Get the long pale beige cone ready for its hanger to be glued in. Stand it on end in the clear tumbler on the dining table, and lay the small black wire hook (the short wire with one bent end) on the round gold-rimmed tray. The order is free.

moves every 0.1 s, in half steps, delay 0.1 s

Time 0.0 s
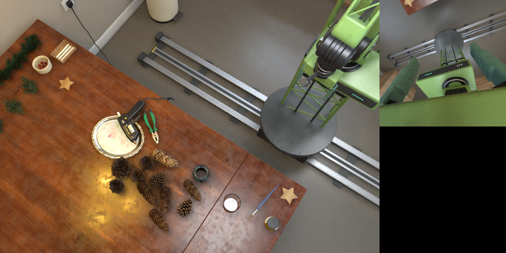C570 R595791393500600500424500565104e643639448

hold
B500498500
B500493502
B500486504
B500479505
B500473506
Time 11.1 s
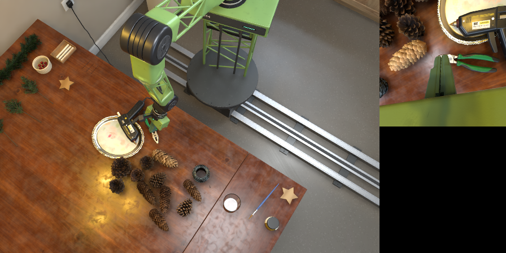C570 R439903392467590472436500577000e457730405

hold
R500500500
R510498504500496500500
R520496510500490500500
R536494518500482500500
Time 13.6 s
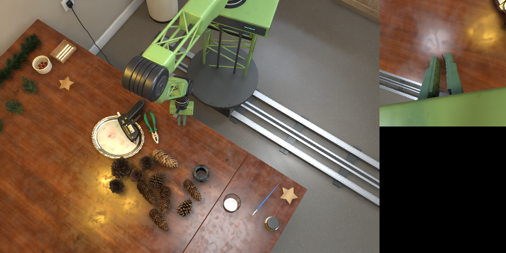C570 R474928409496590456400500508013e452767391

R500510500
R500510500
R502510501
R502510501
R500510500
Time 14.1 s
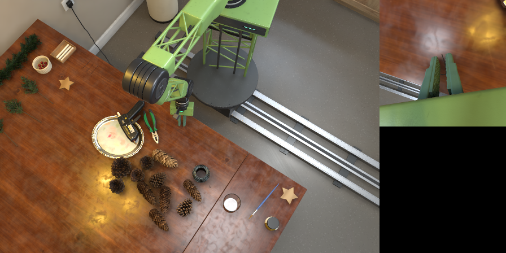C570 R474930409496590456400500508013e452770390

R499510502
R499510502
R500508500
R501508498
R500508500
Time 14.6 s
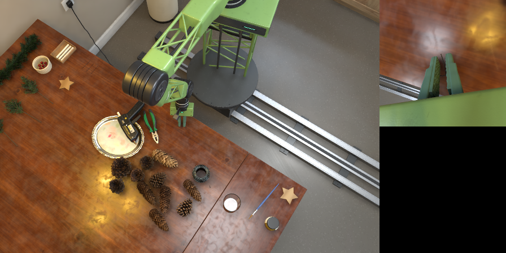C570 R474933409496590456400500508013e451773390

R500508500
R500500500
hold
hold
hold
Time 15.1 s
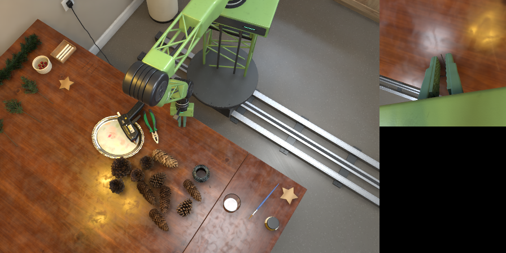C570 R474933409496590456400500508013e451773390

hold
hold
R500502500
R500506500500500500487
hold
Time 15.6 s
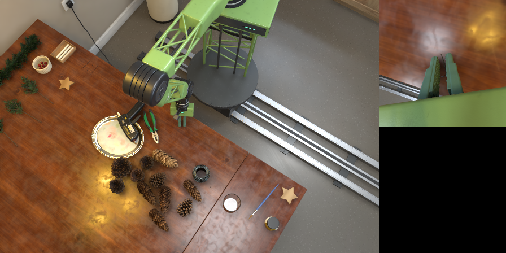C570 R474933409496590456400500508013e451773390

hold
hold
hold
hold
hold
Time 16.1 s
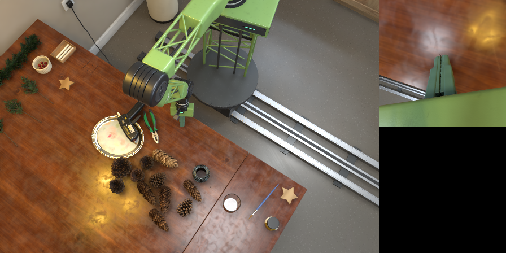C570 R474933409496590456400500508000e451774390

hold
R500484500
R498464499500502500500
R500438500500504500500
R497420501500510500500
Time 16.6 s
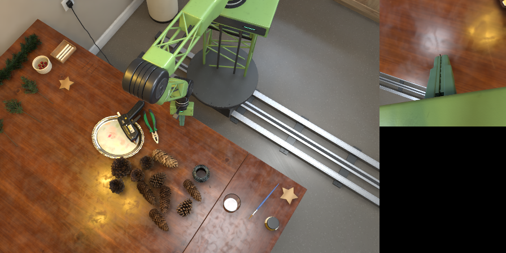C570 R474926409496590456400500510000e452766391

R482410495500518500500
R464410489500526500500
R441426481500532500500
R421446479500536500500
R407468474500536500500
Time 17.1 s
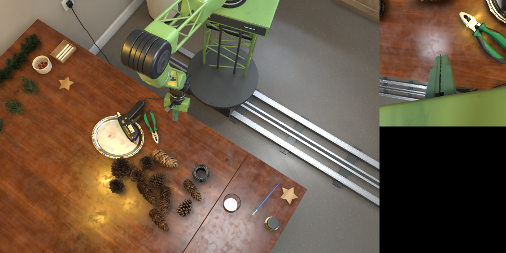C570 R462905406485590458406500534000e454738402

R404482472500536500500
R402492471502536501500
R402498471502536501500
R401500473500536500500
R401500473500536500500
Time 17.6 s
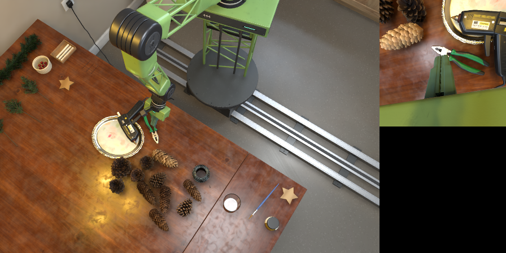C570 R435903398473590466423500563000e447731411

R401500473499536502500
R403500474499536502500
R403500474502536501500
R403502474502536501500
R406506473500536500500
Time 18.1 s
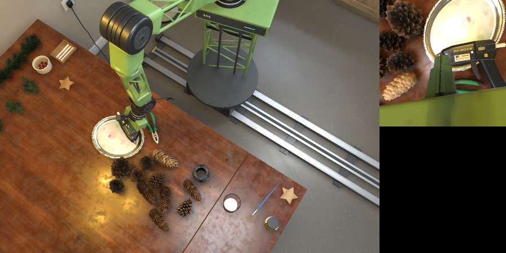C570 R409903391463590477448500585000e440731415

R407516474499536502500
R411532477499536502500
R423550480502534501500
R449568487502526501500
R477576495499516502500
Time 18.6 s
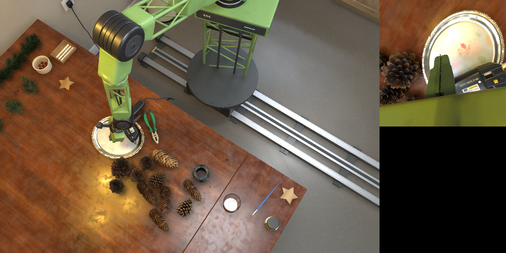C570 R388914385458590490477500597000e432744413

R493566500499508502500
R498548499
R502524501
R502508501
hold
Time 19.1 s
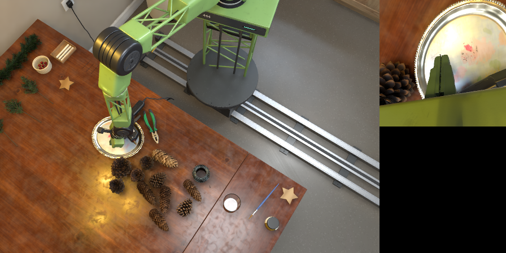C570 R387925385457590491480500598000e430755410

hold
R500514500
R500526500
R498530499
R500522500
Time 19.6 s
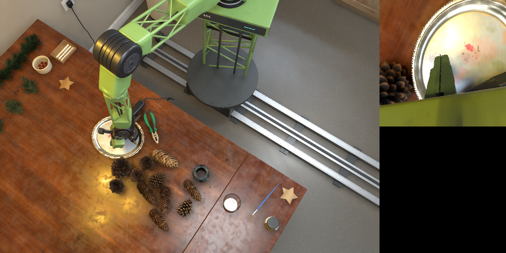C570 R387929385457590491480500598000e429759409

R500516500
R500516500
hold
hold
hold
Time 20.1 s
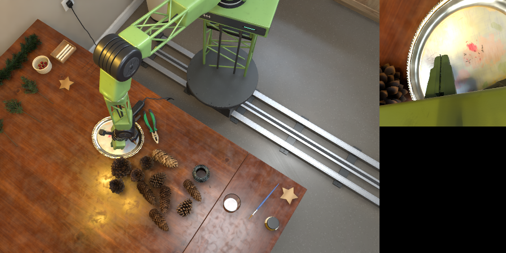C570 R387932385457590491480500598000e429762409

R500502500500500500510
R500502500500500500507
hold
hold
hold
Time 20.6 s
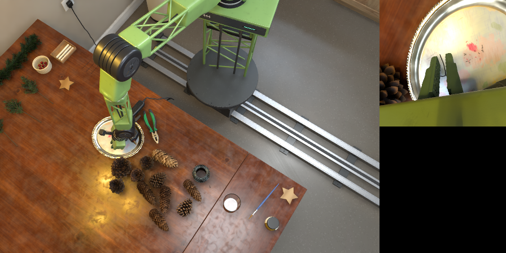C570 R387932385457590491480500598013e428762409

hold
R500482500
R500462500497502501503
R503438499497506498500
R504424498495510492511
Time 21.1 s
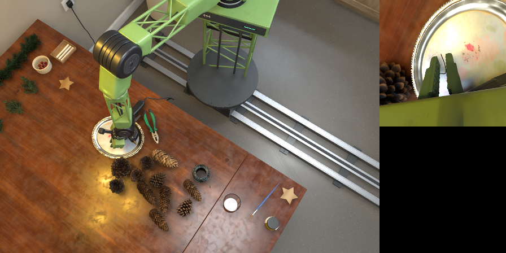C570 R387925385457590491482502598016e430755410

R510418495492516483500
R521422492489520476510
R540434482488520474500
R558450473487518473510
R569474466486516470500
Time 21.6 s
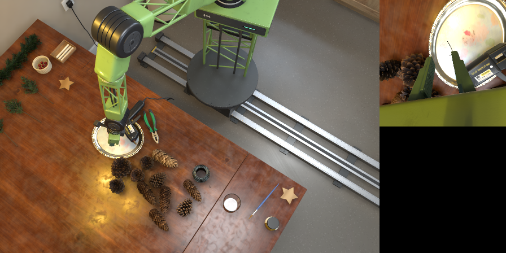C570 R396906381474596487500513599040e434735417

R574492466486512470509
R558502475489510476500
R542502486494506484500
R532502490494504487500
R530502490493504489500
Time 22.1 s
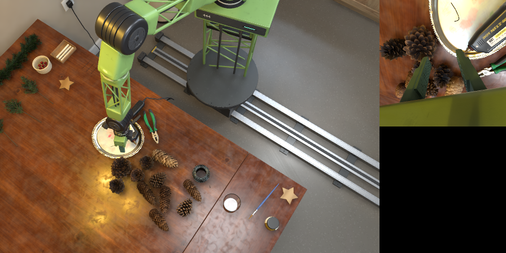C570 R410905375492598480512521597049e437733416

R530502490493506489500
R541502491491508485509
R564500489488512478500
R580498489486514474515
R586496491484516473500
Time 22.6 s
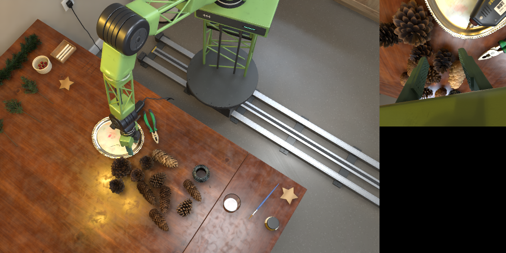C570 R424905372505596472524526593066e439733415

R589496495482518472508
R590494500481520474500
R589496502483518478500
R591500503488512481500
R574510502494508487500
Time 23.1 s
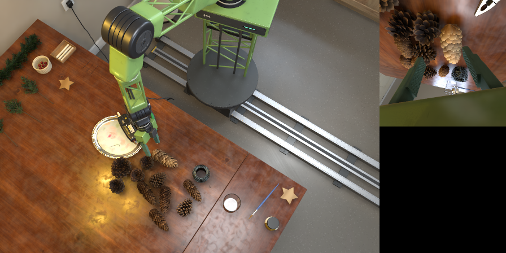C570 R448904372519588456545532583074e444733411

R546520498497502493500
R519520496
hold
R502502501501500498500
hold
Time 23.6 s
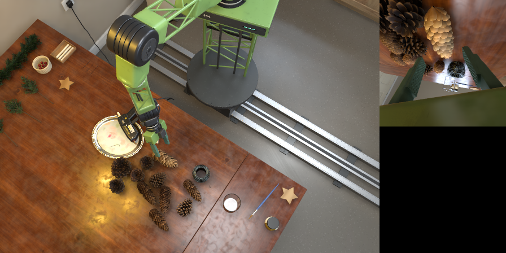C570 R454907372521587455547531583074e446737408

hold
hold
R498516496
R494534491
R491552485
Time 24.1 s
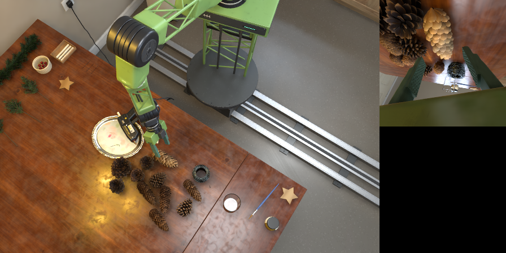C570 R453911371522587455547531583074e445740407

R489558484
R491554485
R493542489
R495530490
R495526492
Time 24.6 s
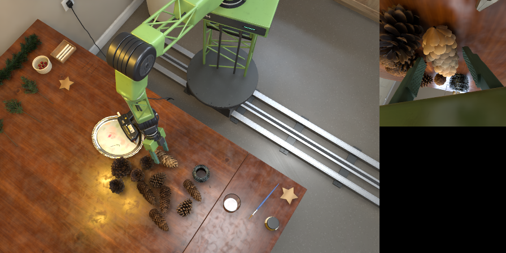C570 R451923367522587455547531583074e442753402

R498518496
R499510497
hold
R498502499
R499500502500502500460
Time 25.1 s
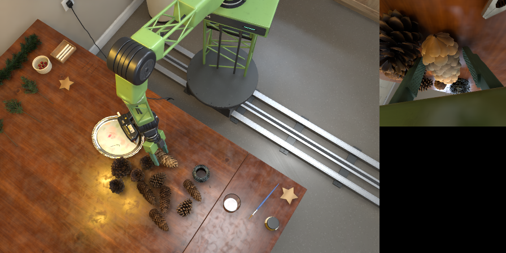C570 R451926366522587455547531583074e442756401

R500500500500502500460
R500500500500500500460
R500500500
hold
hold
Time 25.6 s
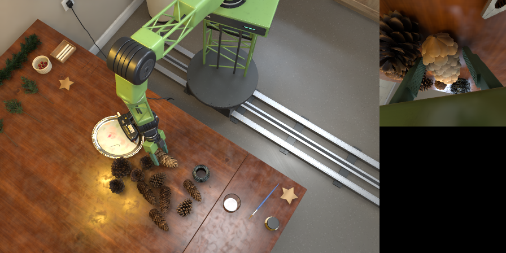C570 R451926366521587455547531582064e442756401

R500500500500500500460
R500500500500500500490
R500500500500500500490
R500500500500500500490
hold
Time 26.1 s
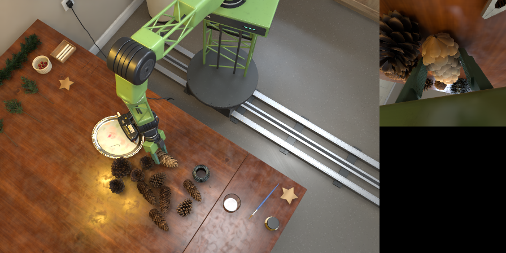C570 R451926366521587455547531582059e442756401

hold
hold
hold
R502482504
R506462509500498500500
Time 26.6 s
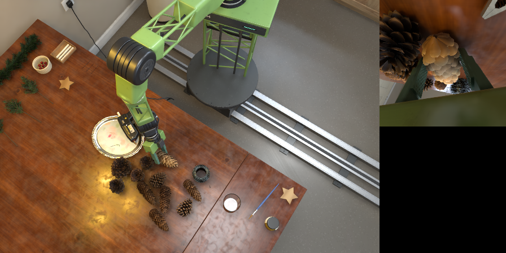C570 R451925367521587455547531582059e442754402

R507438511502492504500
R507424507506484509500
R509426496508476514500
R511434486510470518500
R512446477510470518500
